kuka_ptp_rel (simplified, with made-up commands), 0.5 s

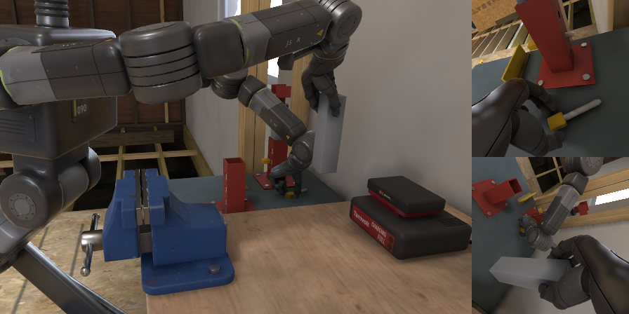R joints 101 13 -80 54 119 -71 -91, 611 29 341, 44 21 -87, -51 86 -5, 36, tips 15 31 124, 21 82 125, 4 81 125, -13 79 122, -27 78 109. L joints 87 18 -127 50 -86 92 -3, 539 319 19, 14 17 -97, 76 -65 -1, 33, tips 15 -22 124, 23 -71 125, 6 -71 125, -10 -40 66, -21 -39 60. Torso joints 258. Base. Camera 534 -783 501, -14 94 -32, 99 15 2

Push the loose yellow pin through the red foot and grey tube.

R: PTP_REL {A1 -0.01, A2 -0.06, A3 0.00, A4 -0.13, A5 0.01, A6 -0.03, A7 -0.07}
R: GRIP(20.8)
L: PTP_REL {A1 -0.25, A2 -0.19, A3 0.00, A4 -0.58, A5 -0.01, A6 -0.08, A7 -0.30}
L: GRIP(21.5)
L: SET_thumb({thumb_x 0.2, thumb_y -3.9, thumb_z 0.1})
L: SET_index({index_x 0.0, index_y 6.2, index_z 0.0})
L: SET_middle({middle_x 0.0, middle_y 5.9, middle_z -0.1})
